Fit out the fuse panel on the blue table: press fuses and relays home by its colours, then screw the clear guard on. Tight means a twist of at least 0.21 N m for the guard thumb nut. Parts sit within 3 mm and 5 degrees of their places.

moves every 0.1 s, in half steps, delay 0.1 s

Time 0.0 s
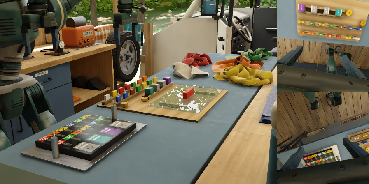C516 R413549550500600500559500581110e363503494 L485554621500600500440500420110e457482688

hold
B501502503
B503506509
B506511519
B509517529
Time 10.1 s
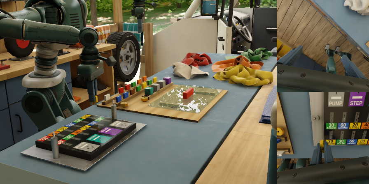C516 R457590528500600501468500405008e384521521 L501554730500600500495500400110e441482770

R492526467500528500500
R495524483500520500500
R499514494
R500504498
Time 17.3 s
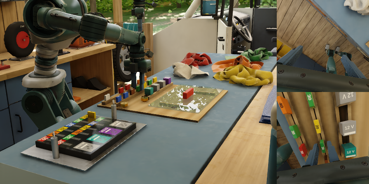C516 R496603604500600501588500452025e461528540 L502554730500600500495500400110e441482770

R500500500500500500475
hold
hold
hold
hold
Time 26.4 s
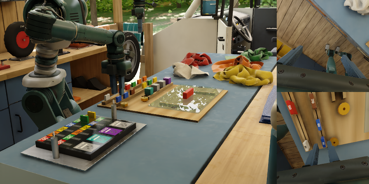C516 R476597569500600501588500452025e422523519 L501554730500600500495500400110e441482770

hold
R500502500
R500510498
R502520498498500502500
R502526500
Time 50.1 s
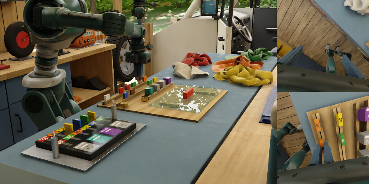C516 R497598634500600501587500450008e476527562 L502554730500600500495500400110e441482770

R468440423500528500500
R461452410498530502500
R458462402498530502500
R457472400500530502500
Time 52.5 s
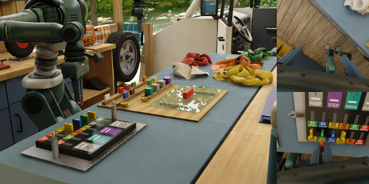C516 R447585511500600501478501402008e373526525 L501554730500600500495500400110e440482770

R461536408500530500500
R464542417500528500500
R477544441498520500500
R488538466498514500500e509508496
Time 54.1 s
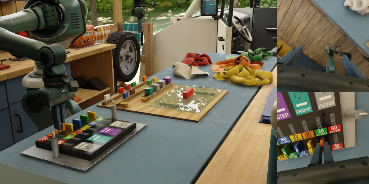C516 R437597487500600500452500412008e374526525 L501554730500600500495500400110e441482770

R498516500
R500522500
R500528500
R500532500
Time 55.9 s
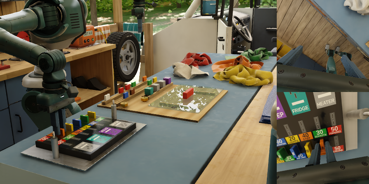C516 R437601487500600500452500412019e375526524 L502554730500600500495500400110e441482770

R500498500
R500480500e494506503
R501462506500496500500
R509452527500486500500
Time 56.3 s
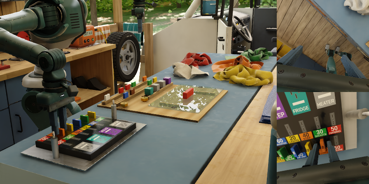C516 R437599487500600500452500412025e374526525 L502554730500600500495500400110e441482770

R518452554500474500500
R530460576500466500500e487498506
R535470589500462502500e494502503
R538480597500462502500e506498497
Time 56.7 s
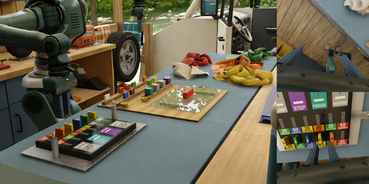C516 R440590497500600499466500406025e371525526 L501554730500600500495500400110e441482770

R538486599502462500500e511494494
R538490599502462500500e517496491
R538492599500462500500e522498488
R538494599500462500500e536500485
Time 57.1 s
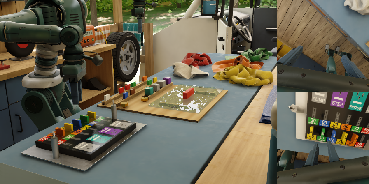C516 R448586517500600500494500400025e373525525 L501554730500600500495500400110e441482770

R538496599502462500500e543498482 Le502500502
R538498599502462500500e555492480
R536502599502462502500e565494478
R538502599500460500500e578494480
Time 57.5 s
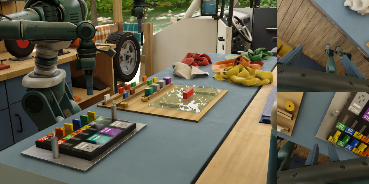C516 R455585538500600500521500402025e382524521 L501555730500600500495500400110e441482770

R538504599500462500500
R540504598502462500500
R540506598502462500500
R538508599502462500500
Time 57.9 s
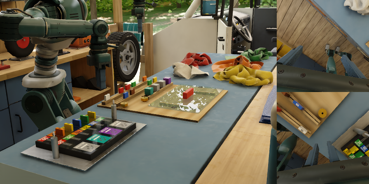C516 R463586559499600500548500412025e401522518 L501554730500600500495500400110e441482770

R539510601500462498500
R538514599500462498500
R538520597502462500500e626498534
R537526593502462500500e617498542
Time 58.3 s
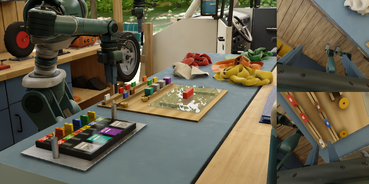C516 R470588580500600500570500429025e426521520 L501554730500600500495500400110e441482770

R534530585502464500500
R522534563502472500500
R513532536500480500500
R507520515500490498500
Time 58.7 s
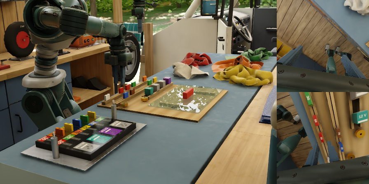C516 R476594597499600500586501448025e448522529 L502554730500600500495500400110e441482770

hold
hold
R500500498
hold
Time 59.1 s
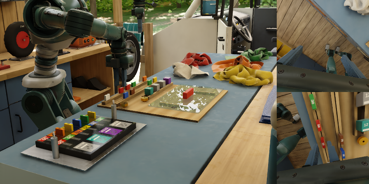C516 R477597599500600500588500452025e450523531 L501554730500600500495500400110e441482770

hold
R500500498
hold
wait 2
R500510500
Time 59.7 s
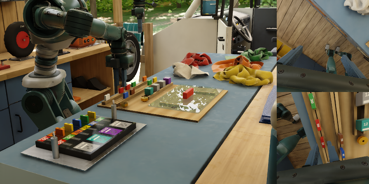C516 R477597599500600500588500452025e450523531 L501554730500600500495500400110e441482770

R500522500500502500500
R500530500
R500528500500502500500
R500518500
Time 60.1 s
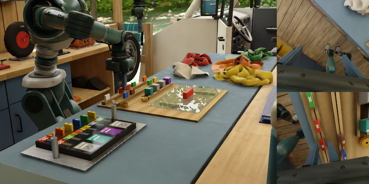C516 R477601599500600500587500451025e450525531 L502554730500600500495500400110e441482770

hold
R500502500
R500500500500500500475
hold
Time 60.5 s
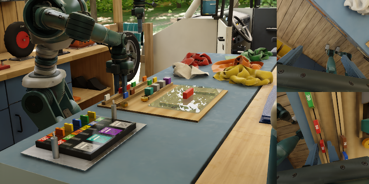C516 R477603599500600500587500451025e451526532 L501554730500600500495500400110e441482770

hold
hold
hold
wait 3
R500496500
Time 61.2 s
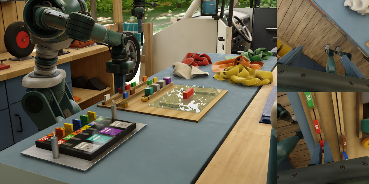C516 R477603599500600500587500451008e451526532 L501554730500600500495500400110e441482770

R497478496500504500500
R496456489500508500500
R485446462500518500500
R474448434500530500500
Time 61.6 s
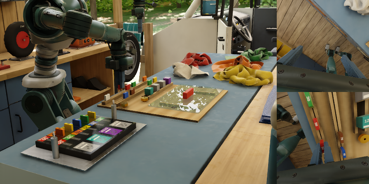C516 R477597597500600500585500447009e449524530 L502554730500600500495500400110e441482770

R463456411500536500500
R460468402500536502500
R459478398500536502500
R459482396500538502500
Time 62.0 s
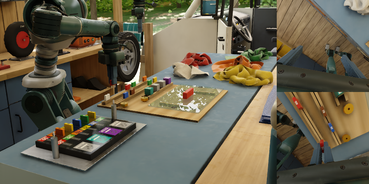C516 R470589579500600501569501428008e427521520 L501554730500600500495500400110e441482770

R459486396498538500500
R458490394498536500500
R459494396498536500500e386510513
R459494396500538502500e400516518
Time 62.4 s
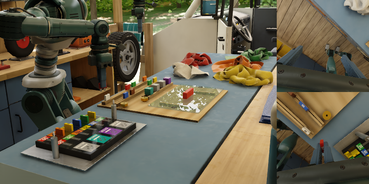C516 R462586556500600501547501412008e400522518 L501554730500600500495500400110e441482770

R459496396500538502500
R459498396500536500500
R456502394498536500500
R459502396498536500500e451508521
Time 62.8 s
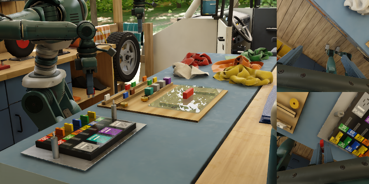C516 R453585534500600501522501402008e381524522 L502554730500600500495500400110e441482770

R459504396498538500500e461510519
R459506396498538500500e474504513
R459510396500538500500e481500510
R459512398500536500500e489506506
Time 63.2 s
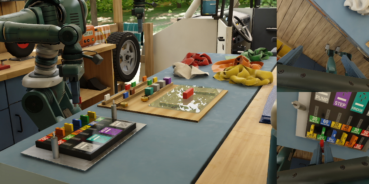C516 R445587512500600500495500400008e372525526 L501555730500600500495500400110e441482770

R461512397498536500500e496504503
R461520397498536500500
R464526403498536500500
R467532410498534500500
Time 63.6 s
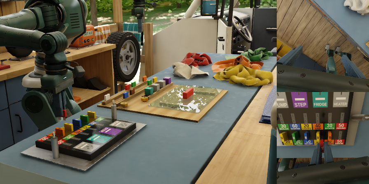C516 R437590490500600500468500405008e371526526 L502554730500600500495500400110e441482770

R476534435498526500500
R485532460498518500500e515508493
R495522483500510500500
hold
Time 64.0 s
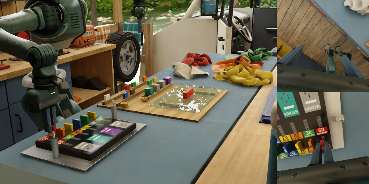C516 R432596478499600500452499412008e375526525 L501554730500600500495500400110e441482770

hold
hold
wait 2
R500500502
hold
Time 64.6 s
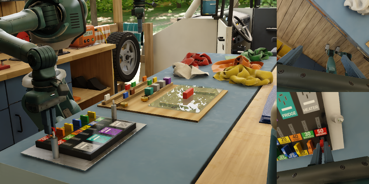C516 R432597478499600500452500412008e375527524 L501554730500600500495500400110e441482770

R500500502
hold
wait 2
R498504498498500500500
R495508497
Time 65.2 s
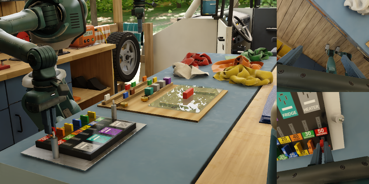C516 R432597478499600500452500412008e375527524 L501554730500600500495500400110e441482770

R498512498
R500516500
R502524500
R500528500
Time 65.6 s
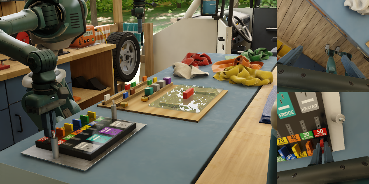C516 R432600478499600499452499412008e375527524 L501554730500600500495500400110e441482770

R500532498
R500538498
R500532498
hold
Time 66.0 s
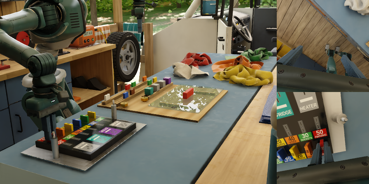C516 R432602478499600499452499412008e376526524 L501555731500600500495500400110e441482770

hold
R500514498
R500500498
R500496500e494504503
hold
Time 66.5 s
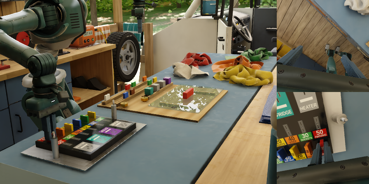C516 R432602478499600499452499412008e376526524 L501555730500600500495500400110e441482770

hold
hold
R500496500500500500517
hold
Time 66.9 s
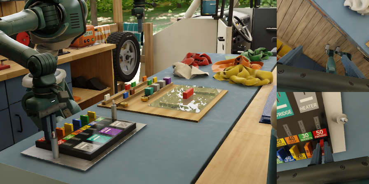C516 R432602478499600499452499412008e376527524 L502554730500600500495500400110e441482770

hold
hold
R500498500
R500480500
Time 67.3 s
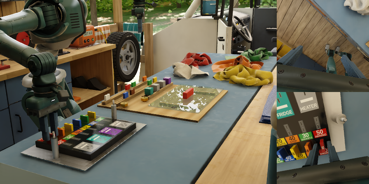C516 R432601478499600499452499412025e376527524 L502554730500600500495500400110e441482770

R503460506500498500500
R514452532500488500500
R526454562500478500500e479502510
R534464585500470500500
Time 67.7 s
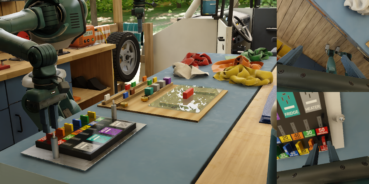C516 R433594480499600499455499411025e374526525 L501554730500600500495500400110e441482770

R542474598500468500500
R543482604500468500500
R546486605500468500500e508498497
R546490605502468502500e513506494
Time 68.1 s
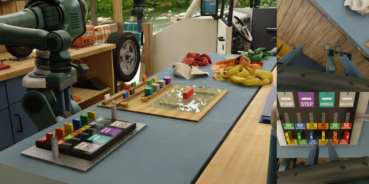C516 R441588500500600499475499403025e371525526 L501554730500600500495500400110e441482770

R546492607502466502500
R546494605502466500500
R546496605502468500500
R546496605502468500500e555496478
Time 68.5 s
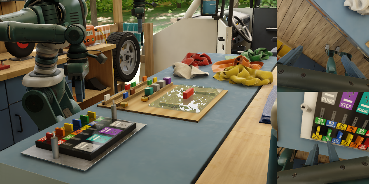C516 R450586523499600499499499400025e375525524 L502554730500600500495500400110e441481770

R546498607500468500500e565498476
R546498605500468500500e579498477
R548498605502468500500
R546502605502468500500
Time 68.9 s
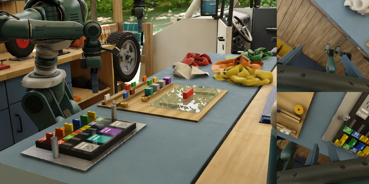C516 R459586545500600499523499403025e389524520 L501554730500600500495500400110e441482770

R546502607502468500500
R546502607502468500500
R546504607500468500500
R546506605500468500500e633488525 Le500500500
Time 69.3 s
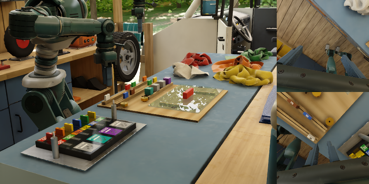C516 R468586568500600500545500411025e413521518 L501554730500600500495500400110e441482770

R548506605502468500500e633488539
R546508605502466500500e627492548
R544512608502466500500e621498559
R546514607502468498500e615502571
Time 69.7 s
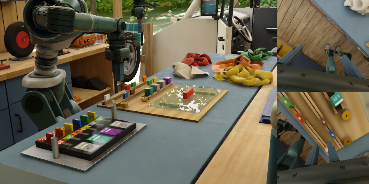C516 R477587590499600500564500424025e441519525 L502554730500600500495500400110e441482770

R546516605502468498500e604506579
R543522602502468500500e592510581
R538528595500470500500
R529532570500476500500
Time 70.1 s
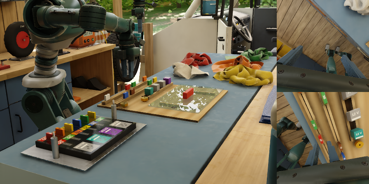C516 R486591612499600500581501441025e463520542 L501554730500600500495500400110e441482770

R518532543502484498500
R509522517502492498500
hold
hold
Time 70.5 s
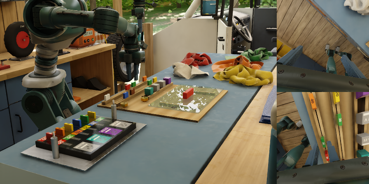C516 R490597623500600500588500452025e471524552 L502554730500600500495500400110e441482770

hold
R500500500
hold
R500510500500500502500
R500520500
R502528500
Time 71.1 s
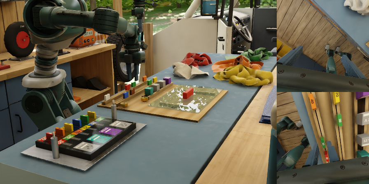C516 R490598623500600501588500452025e471524552 L501554730500600500495500400110e441482770

R502526500
R500518498
R500508498
R500502500
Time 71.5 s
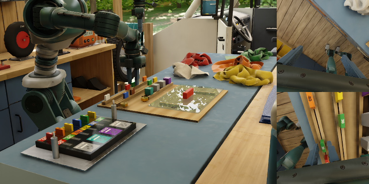C516 R490603623499600501588501452025e471527552 L502554730500600500495500400110e441482770

hold
R500500500500500500475
hold
hold
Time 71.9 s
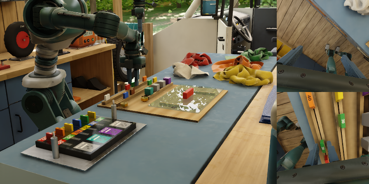C516 R490603623499600501588501452019e471527552 L501554730500600500495500400110e441482770

hold
hold
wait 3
R500494500
R500478498500502500500
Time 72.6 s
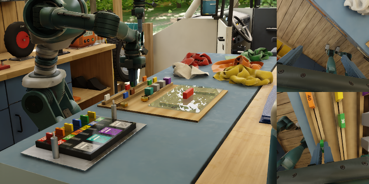C516 R490603622499600501588501452008e471527552 L501554730500600500495500400110e441482770

R499458492500508500500
R493442471500520500500
R488436447500530500500
R484442424500534500500
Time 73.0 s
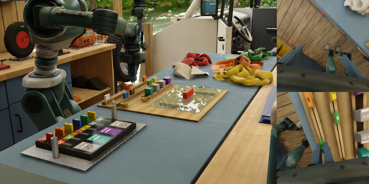C516 R490595620500600501584501446008e469524549 L502554730500600500495500400110e441482770

R480450412498536500500e431470431 Le500500500
R478458404498538502500e420476429
R478464402498538502500e415486436
R478470400500538500500e406492440
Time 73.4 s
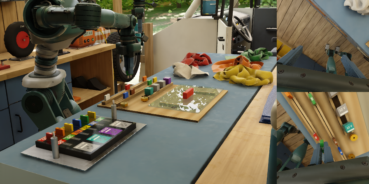C516 R487584602500600500567500426008e455518535 L501554730500600500495500400110e441482770

R478474400500538500500
R477480398498538500500
R479482398498536500500
R479486398498536500500
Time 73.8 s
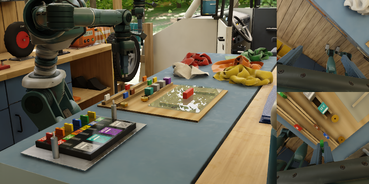C516 R482579581500600501544501410008e435517523 L501554730500600500495500400110e440483770

R477488398498538502500
R477492396498538500500
R477496396500536500500
R477502396500536500500
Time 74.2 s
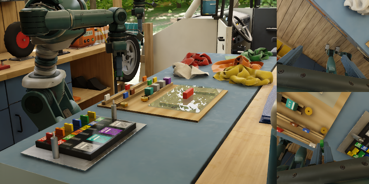C516 R478576560500600500519500402008e416520518 L502554730500600500495500400110e440483770

R477506398500538500500
R479514398498538500500
R480520400498538500500
R480532404498538500500
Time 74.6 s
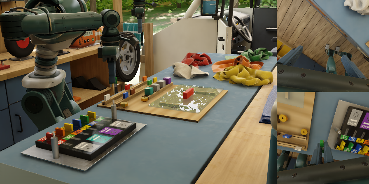C516 R474577538500600500491500400008e402522518 L501554730500600500495500400110e440483770

R479544410498536500500
R484560424498536500500
R487570441500534498500
R494564467500526498500
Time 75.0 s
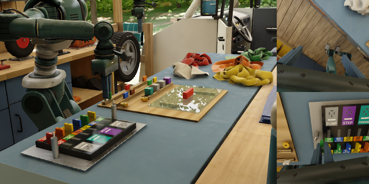C516 R470586519499600500465499406008e396523518 L501554730500600500495500400110e441483770

R497548484498518500500
R501526496498510500500
hold
hold
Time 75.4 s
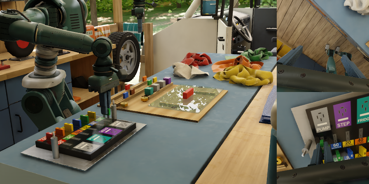C516 R469597515499600499452499412008e397522518 L502554730500600500495500400110e440483770

hold
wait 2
R500498500
hold
hold
